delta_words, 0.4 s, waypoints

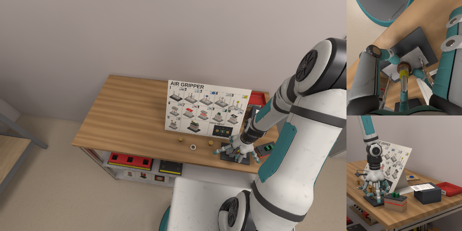R 335 834 345, 0 100 0, 21 0 98, 41, tips 0 -29 133, 113 -36 129, 17 23 133, -17 23 133, -107 -35 135. Base. Camera 867, 0 82 57, 100 0 0

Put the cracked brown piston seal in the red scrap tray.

R right 0 tipaway 0 close 7t500505500i500500500m498497500r502497500l495498495 B500500500
